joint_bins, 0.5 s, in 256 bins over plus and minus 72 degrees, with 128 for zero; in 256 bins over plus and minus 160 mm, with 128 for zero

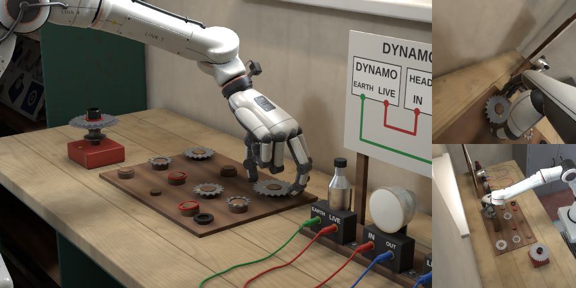R joints -1 27 85 -59 68 67, 728 -105 43, 0 0 -100, 41 -91 0, 86, tips 21 13 177, 34 121 178, 9 120 178, -14 57 94, -30 56 84. Torso joints 361. Camera 16 -1311 581, 41 86 -31, 90 -43 -1

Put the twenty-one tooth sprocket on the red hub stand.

128 128 128 128 128 128 150 128 129 128 128 125 128 128 127 128 128 128 127 127 128 128 128
